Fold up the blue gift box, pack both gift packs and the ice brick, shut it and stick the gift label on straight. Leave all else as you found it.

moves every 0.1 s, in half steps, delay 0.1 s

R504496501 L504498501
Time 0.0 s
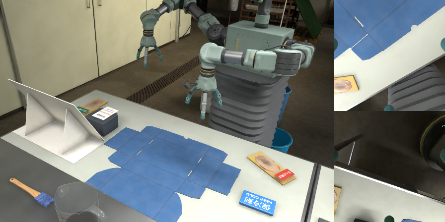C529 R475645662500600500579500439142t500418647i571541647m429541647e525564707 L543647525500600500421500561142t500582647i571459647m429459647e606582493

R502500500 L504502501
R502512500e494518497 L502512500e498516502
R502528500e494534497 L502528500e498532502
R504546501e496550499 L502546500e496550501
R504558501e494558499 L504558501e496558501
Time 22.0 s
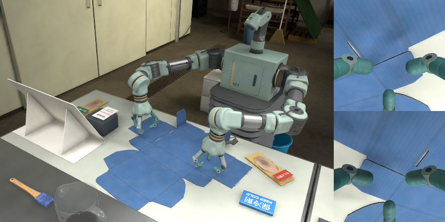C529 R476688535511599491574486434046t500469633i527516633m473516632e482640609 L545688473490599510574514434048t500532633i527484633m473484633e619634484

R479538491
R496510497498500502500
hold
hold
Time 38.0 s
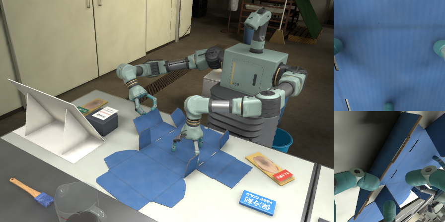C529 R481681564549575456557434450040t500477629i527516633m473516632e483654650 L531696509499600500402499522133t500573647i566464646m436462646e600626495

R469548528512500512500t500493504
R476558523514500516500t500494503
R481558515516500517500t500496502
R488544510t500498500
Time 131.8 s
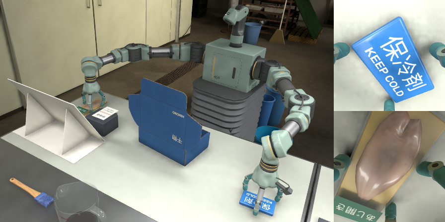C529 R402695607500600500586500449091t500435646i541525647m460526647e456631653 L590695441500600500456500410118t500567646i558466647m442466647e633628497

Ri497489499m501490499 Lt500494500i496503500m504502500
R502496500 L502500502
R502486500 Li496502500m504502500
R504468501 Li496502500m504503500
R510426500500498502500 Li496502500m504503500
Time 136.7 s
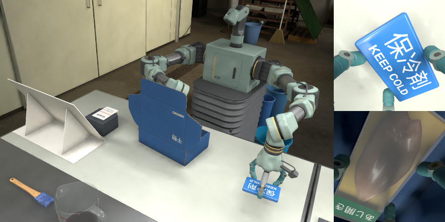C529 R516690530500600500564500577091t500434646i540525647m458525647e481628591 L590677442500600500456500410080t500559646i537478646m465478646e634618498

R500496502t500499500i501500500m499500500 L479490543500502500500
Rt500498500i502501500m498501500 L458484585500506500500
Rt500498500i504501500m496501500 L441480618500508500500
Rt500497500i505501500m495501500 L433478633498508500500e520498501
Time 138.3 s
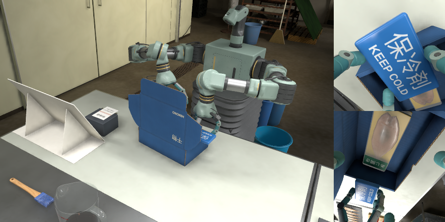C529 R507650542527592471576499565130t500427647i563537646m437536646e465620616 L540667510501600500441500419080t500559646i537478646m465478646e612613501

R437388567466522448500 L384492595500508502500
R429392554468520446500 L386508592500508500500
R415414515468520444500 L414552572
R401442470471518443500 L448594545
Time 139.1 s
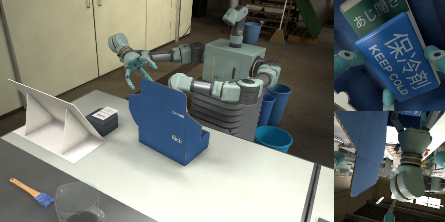C529 R478625540562544434579468553130t500427647i563537646m437536646e458635638 L515682530501600500437500422080t500559646i537478646m465478646e583621512

R422502431481508456500 L504516503500502502500
Li501509499
R488498486495504491500
L504496501
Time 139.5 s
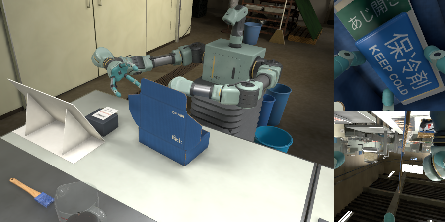C529 R466625530567522429572456554130t500427647i563537646m437536646e461640627 L515685530500600500437500423080t500559646i538478646m465478646e583624512

hold
hold
hold
hold
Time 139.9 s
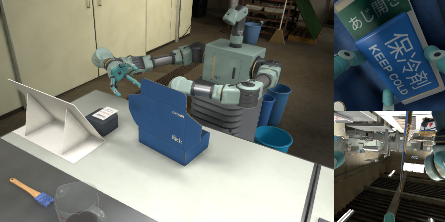C529 R466625529566521428572456554130t500427647i563537646m437536646e461641627 L515685530500600500437500423080t500559646i538478646m466478646e584624512

L504498499
L507498497
hold
hold
hold
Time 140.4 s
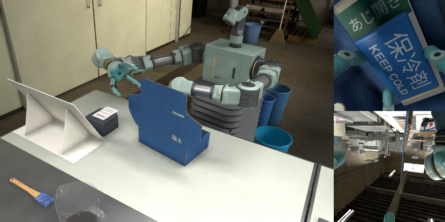C529 R466625529566521428572456553130t500427647i563537646m437536646e461641627 L515685529500600500437500423080t500559646i538478646m466478646e584624512

hold
Rt500508500i492496500m508495500 Lt500492500i500504500m502505499
R504498503t500511500i489494500m511494500 L502494500t500501500i500500501m501500500
Rt500510500i490494500m511494500 Lt500501500i501499500m499499500
R502498502t500507500i490494500m511494500 Lt500502500i503499500m497499500
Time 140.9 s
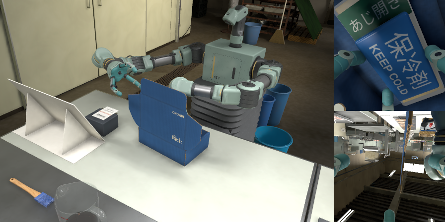C529 R466625529566521428572456553111t500436647i555532647m445532646e461641627 L516685529500600500437500423081t500561646i538478647m466477646e584624512

Rt500505500i489494500m511493500 Lt500503500i504498500m495499501
R502496502t500505500i490494500m511494500 Lt500507500i511494500m487494501
Rt500507500i496497500m505497500 Lt500511500i516491500m481491500
R502496500t500508500i496497500m504498500 L504492501t500505501
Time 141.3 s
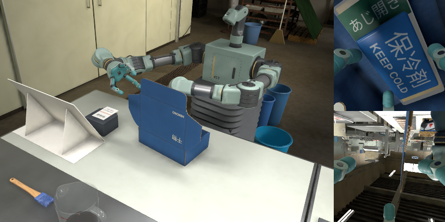C529 R465625530566521428572456553088t500443647i543525646m458524646e461641627 L515685529500600500437500423097t500566646i546473647m457474647e584623512

Rt500509500i496498500 L504466501t500498500
R502498502t500497500i498499500 L506434501t500494500m496498500e497468504
Rt500502500i492496500m507496500 L513410496
Rt500504500i499499500m501499500 L526404492
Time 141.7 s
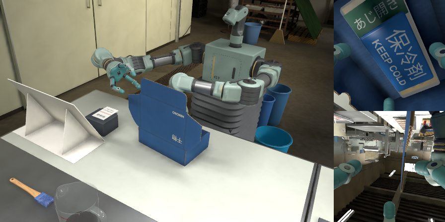C529 R465625530566521428572456553080t500448647i540523647m460523646e461640627 L516679529500600500436500423114t500566647i556468647m445467647e584621512

R502496502t500505500m499500500 L546414481
Rt500501500i501500500m499501500 L561432473
Rt500502500i501501500m499501500 L552458478
hold
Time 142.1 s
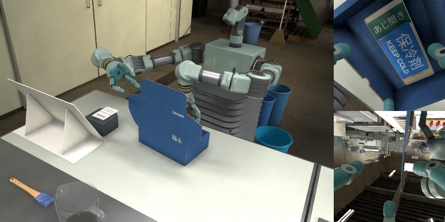C529 R465625530566521428572456554075t500452647i539522647m462522646e461640627 L523665526500600500437499423114t500565646i556468647m444467647e590612510

hold
L504498501
R502498502
hold
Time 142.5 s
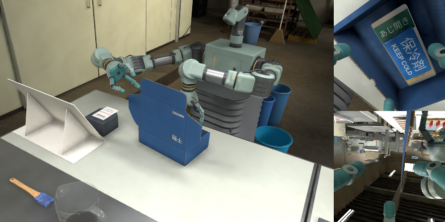C529 R465625530566521428572456554074t500454647i539523647m461523646e461640627 L525664525500600500436500423114t500565646i556468647m444467647e593610508

hold
hold
hold
R515502492 L534480475510498516500t500491500i493504500m506504500
R529510480 L565462449519498531500t500487500i490506500m509506500
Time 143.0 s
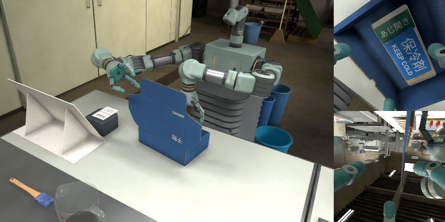C529 R465625530566521428572456553074t500454647i539523647m461523646e461640627 L525664525500600500437500423114t500565646i556468647m444467647e593610508

R541514472 L591448425527496545500i490506500m509506500
R548516467 L595446414529496549500t500494500i490506500m510506500
R543516468 L586450406531496549500t500497500i490506499m510506500
R539516474498500502500 L572452400529498549500t500496500i490506495m510506497
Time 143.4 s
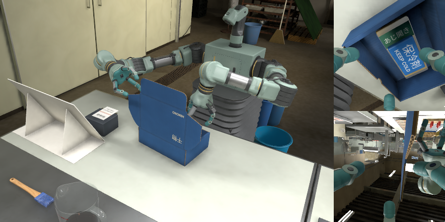C529 R470628526566521428572456553074t500454647i539523647m461523646e462643625 L536657515479597512438497421089t500552646i545474647m454474647e617616500

R528510486488498510500 L561456392529498547500t500494500i490506491m510506492
R520502499478496523500e505518495 L552458385529498547500t500489495i489507488m511506488
R515496510471494532500e502516502 L543460381531496547500t500488492i491505491m510506489
R512494514468494535500 L529464381529496547500t500489489i496502495m503502494
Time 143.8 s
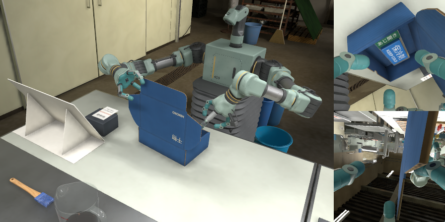C529 R475630522566521428574463556074t500454647i539523647m461523646e463646624 L546650498453584528441494420062t500545645i531483638m468482639e638624498

R510494516468492535500m499500500 L488472395521498536500t500489490i497501498m503502497
R510494516468492535500 L450480417t500494498i499500499m501500499
R509496518468494537500 L443488453t500500502i495503497m505503497
R511496520468496537500 L463492480t500503501i499500500m501501500
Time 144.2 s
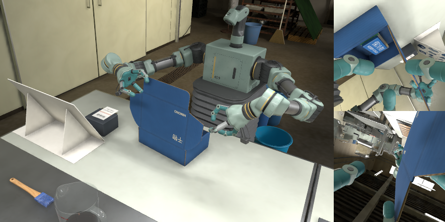C529 R477629524565521427576490564075t500454647i539524647m460522646e463648626 L546644479436567538443492418045t500530634i526485633m474485633e637627497

R512496524470498538500i501497500m501502501 L488496496500498500500t500500498i499501500m501501500
R516496525469498540500m503503501 L500496502t500497497i497502499m504502499
R515500523469498540500 Lt500499498i500500501m501500500
R513504520468498539500i500493500m504504500 Lt500497498i497502499m503502499
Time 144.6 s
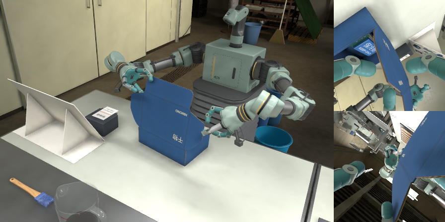C529 R479628527562521424574517565078t500454647i539528647m458520647e462651630 L541644476435566538443492418041t500531634i523487632m476487632e631626497

R511506518467496541500m505504500 Lt500498499i503498501m497498501
R511510518469496542500m506505500
R512514516469496544500i501492499
R512522516471494542500i502491499m507505500
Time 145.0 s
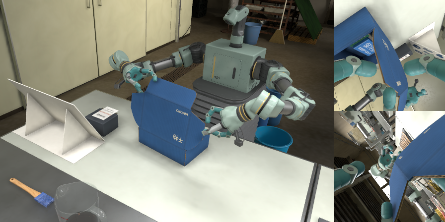C529 R481629531559520422566544561077t500454647i537528647m457520647e462653635 L541644476435566538444492418040t500529633i524486632m476486632e631626497

R510528514471494540500i504492500m507506500
R509536509474492536500i506492500m507506499
R504546503480494527500i507494500
R498550500489496517500i508496500
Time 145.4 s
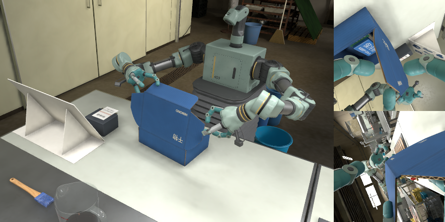C529 R483632533557521421552566554072t500454647i535521646m460522647e462657638 L541644476435566538444492418042t500529633i525485632m475485632e631626497

R491516503499500504500i509497501
R485474508507504491500i510499501m505507500
R473446516518506475500
R460444524526510464500i506500500
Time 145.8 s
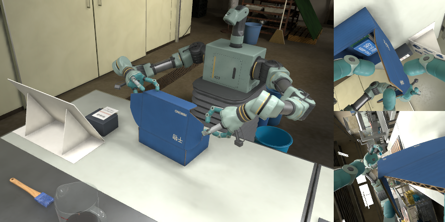C529 R482636533557521421548570553074t500454647i540519647m462523646e462658639 L541644476435566538444492418042t500529633i525485632m475485632e631626497

R445454538531510460500i503499500m502503500
R438466549528510464500e489472519
R432476556518506475500i496503500m501502500
R437486555i494504500m498497500
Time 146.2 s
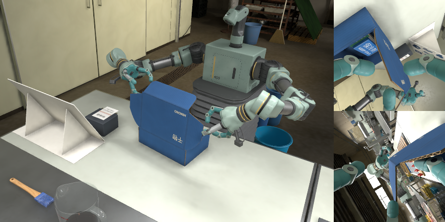C529 R474628538557521421564549559077t500454647i546519647m465528647e460652642 L541644476435566538444492418042t500529633i525485632m475485632e631626497

R455492540m496495500
hold
R495498507500500500500
Rm499499500
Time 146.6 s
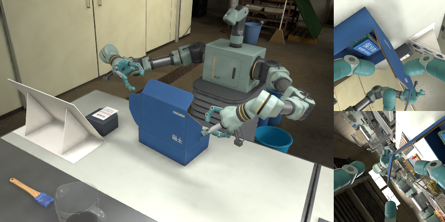C529 R465627545557521421568543560075t500454647i540523647m462524647e459650646 L541644476435566538444492418042t500529633i525485632m475485632e631626497

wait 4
L501496504
hold
hold
hold
R491518503522500503500t500504497i496498498m504498497 L502498502
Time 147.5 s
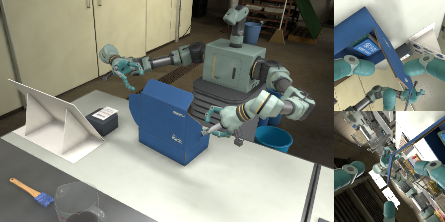C529 R465627545557521421568542560075t500454647i540523647m461523647e459650646 L541644476435566538444492418042t500529633i525485632m475485632e631626497

R482538501541502506500t500509492i489494488m510494487
R471552504559504509500t500512488i489494487m511494487
R469556503565506510500t500512489i491495489m509495490
R469556505565506512500t500506497i500500501m500500501
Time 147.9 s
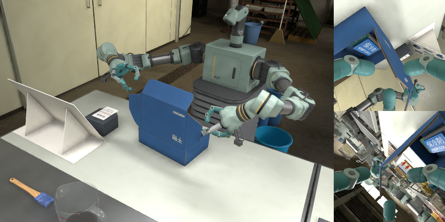C529 R461634545555541427567530568050t500466637i529517635m472516635e458644645 L541644476435566538444492418042t500529633i525485632m475485632e631626497

R471554504561508512500t500501501i498499502m502498501
R479538503543506509500t500496502i498499499m502499499
R490518502523504506500t500500497i498499496m502499497
Rt500503497
